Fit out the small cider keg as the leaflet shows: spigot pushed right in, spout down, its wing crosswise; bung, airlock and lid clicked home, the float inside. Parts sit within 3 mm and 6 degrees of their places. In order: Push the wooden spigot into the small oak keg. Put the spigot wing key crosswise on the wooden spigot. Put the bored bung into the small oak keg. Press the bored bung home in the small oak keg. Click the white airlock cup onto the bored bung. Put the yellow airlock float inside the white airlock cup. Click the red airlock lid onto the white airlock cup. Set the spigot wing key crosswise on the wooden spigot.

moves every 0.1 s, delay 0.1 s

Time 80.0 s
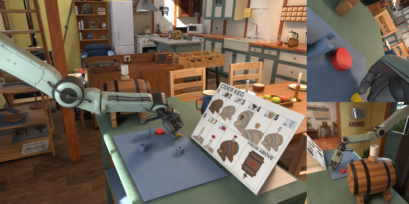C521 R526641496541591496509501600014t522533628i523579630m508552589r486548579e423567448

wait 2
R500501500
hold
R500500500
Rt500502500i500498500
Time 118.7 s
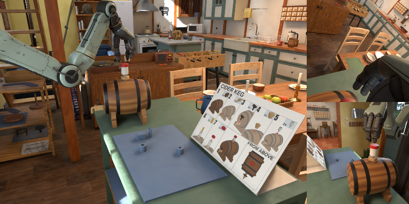C521 R460554555500600500554500584058t519517649i531595650m508595650r487549580e407561488

Rt500482501i494520501m499469477
Rt500475500i493524499m500463456
Rt501477498i493519497m501474452
Ri495510497m501490467
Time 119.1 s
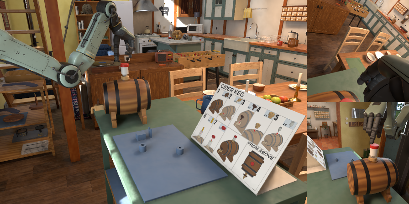C521 R460554555500600500555500584077t519492649i523622650m507555605r487549580e407561487

Rm501499487
Rm500499495
hold
hold
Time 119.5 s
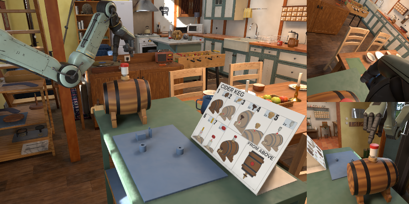C521 R460554555500600500555500584083t520487647i520625648m508552591r487549580e407561487

R489502495500496494500t499507501i499492501m500500499
R477504490500492489500t499511501i499488502
R471506488500490486500t500512501i500487501
R469507487499489485500t500511500i500493500
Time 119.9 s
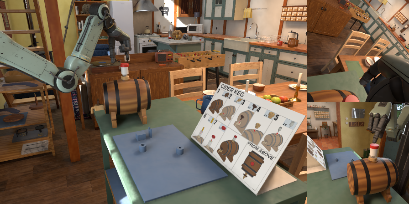C521 R453555552514599501545492589066t519497649i519613650m508552590r487549580e400569485

R470509487499489485500t500505500i500495500
R471510488499489486500t500505500i500496500
R471511489498488486500i500495500
R471512489498488486500t500509501i500491501m500500497r500500498
